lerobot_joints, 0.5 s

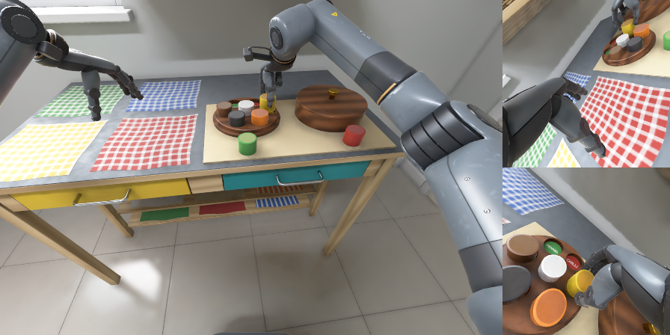R joints 84 36 -49 56 -119 76 -154, 730 -53 859, 0 -1 -100, 99 12 0, 42, tips 17 17 124, 26 76 125, 6 76 124, -14 42 56. L joints 43 69 -9 103 80 -88 8, 601 331 906, 0 0 -100, -91 42 0, 96, tips 17 13 122, 29 -106 123, 6 -107 125, -18 -107 121. Torso joints 395. Base. Head 0 45. Camera 132 0 1153, 71 0 -71, 0 -100 0
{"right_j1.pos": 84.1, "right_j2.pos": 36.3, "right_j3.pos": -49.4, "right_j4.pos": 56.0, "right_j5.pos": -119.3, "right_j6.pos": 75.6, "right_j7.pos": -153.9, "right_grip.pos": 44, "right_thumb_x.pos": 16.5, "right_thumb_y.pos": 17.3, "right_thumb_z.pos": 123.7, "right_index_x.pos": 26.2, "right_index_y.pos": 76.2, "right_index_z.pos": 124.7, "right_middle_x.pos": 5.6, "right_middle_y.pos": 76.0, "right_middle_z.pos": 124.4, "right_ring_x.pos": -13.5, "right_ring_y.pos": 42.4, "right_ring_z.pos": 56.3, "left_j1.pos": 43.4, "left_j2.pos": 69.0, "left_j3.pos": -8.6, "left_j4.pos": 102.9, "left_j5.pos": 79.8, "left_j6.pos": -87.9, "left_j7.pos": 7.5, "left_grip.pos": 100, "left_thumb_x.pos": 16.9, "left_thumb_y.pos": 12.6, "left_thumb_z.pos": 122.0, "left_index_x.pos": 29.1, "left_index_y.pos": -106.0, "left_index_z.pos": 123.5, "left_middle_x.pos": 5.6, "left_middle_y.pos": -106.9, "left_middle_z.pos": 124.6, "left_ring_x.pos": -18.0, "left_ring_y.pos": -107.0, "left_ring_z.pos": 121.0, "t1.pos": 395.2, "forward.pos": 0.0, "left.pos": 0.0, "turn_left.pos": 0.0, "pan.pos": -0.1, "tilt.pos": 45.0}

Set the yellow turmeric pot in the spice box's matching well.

{"right_j1.pos": 82.6, "right_j2.pos": 36.1, "right_j3.pos": -47.9, "right_j4.pos": 57.0, "right_j5.pos": -121.0, "right_j6.pos": 75.9, "right_j7.pos": -153.8, "right_grip.pos": 29, "right_thumb_x.pos": 17.9, "right_thumb_y.pos": 33.1, "right_thumb_z.pos": 121.3, "right_index_x.pos": 25.3, "right_index_y.pos": 67.7, "right_index_z.pos": 123.5, "right_middle_x.pos": 5.6, "right_middle_y.pos": 68.8, "right_middle_z.pos": 122.6, "right_ring_x.pos": -13.3, "right_ring_y.pos": 42.1, "right_ring_z.pos": 57.0, "left_j1.pos": 43.6, "left_j2.pos": 69.1, "left_j3.pos": -8.6, "left_j4.pos": 102.9, "left_j5.pos": 79.8, "left_j6.pos": -88.0, "left_j7.pos": 7.5, "left_grip.pos": 100, "left_thumb_x.pos": 16.8, "left_thumb_y.pos": 12.6, "left_thumb_z.pos": 122.0, "left_index_x.pos": 29.1, "left_index_y.pos": -106.0, "left_index_z.pos": 123.5, "left_middle_x.pos": 5.6, "left_middle_y.pos": -106.9, "left_middle_z.pos": 124.6, "left_ring_x.pos": -18.0, "left_ring_y.pos": -107.0, "left_ring_z.pos": 121.0, "t1.pos": 394.3, "forward.pos": 0.0, "left.pos": 0.0, "turn_left.pos": 0.0, "pan.pos": 0.0, "tilt.pos": 45.0}
